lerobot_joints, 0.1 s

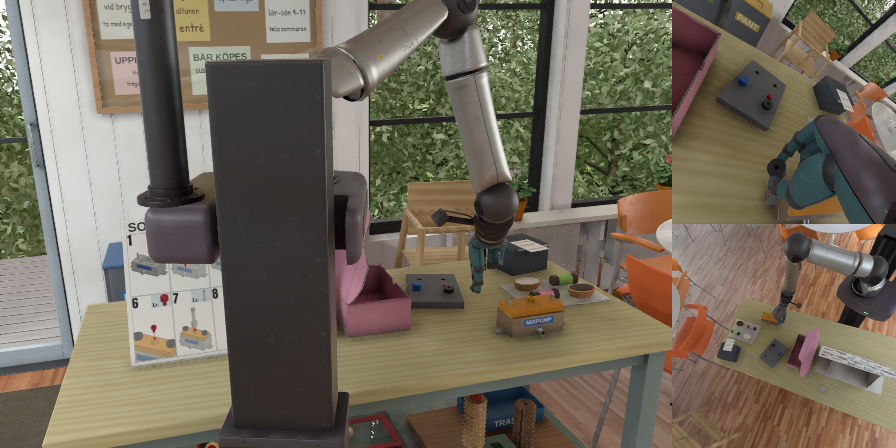R joints 50 65 -13 104 -70 -42 24, 361 -332 109, 1 -1 -100, 100 -4 1, 10, tips 16 29 124, 16 63 126, 7 45 63, -10 43 55, -22 42 50. Torso joints 908. Base. Camera -823 -139 589, 96 8 -28, 8 -100 -2
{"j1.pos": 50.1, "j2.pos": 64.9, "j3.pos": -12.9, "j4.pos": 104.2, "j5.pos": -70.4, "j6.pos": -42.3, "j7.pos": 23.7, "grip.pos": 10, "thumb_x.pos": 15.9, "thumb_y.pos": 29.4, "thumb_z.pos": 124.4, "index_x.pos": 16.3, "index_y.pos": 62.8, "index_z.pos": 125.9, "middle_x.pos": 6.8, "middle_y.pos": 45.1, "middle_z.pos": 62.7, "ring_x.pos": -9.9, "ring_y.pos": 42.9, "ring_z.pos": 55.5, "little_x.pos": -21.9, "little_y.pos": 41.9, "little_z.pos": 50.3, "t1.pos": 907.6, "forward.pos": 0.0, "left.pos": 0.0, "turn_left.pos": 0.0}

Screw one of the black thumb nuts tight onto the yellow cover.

{"j1.pos": 52.7, "j2.pos": 64.0, "j3.pos": -11.7, "j4.pos": 103.8, "j5.pos": -71.8, "j6.pos": -41.9, "j7.pos": 34.8, "grip.pos": 0, "thumb_x.pos": 18.0, "thumb_y.pos": 46.5, "thumb_z.pos": 119.3, "index_x.pos": 18.3, "index_y.pos": 45.2, "index_z.pos": 119.4, "middle_x.pos": 6.8, "middle_y.pos": 44.4, "middle_z.pos": 63.3, "ring_x.pos": -10.0, "ring_y.pos": 43.1, "ring_z.pos": 55.1, "little_x.pos": -21.3, "little_y.pos": 41.1, "little_z.pos": 51.2, "t1.pos": 907.6, "forward.pos": -0.1, "left.pos": 0.0, "turn_left.pos": 0.0}
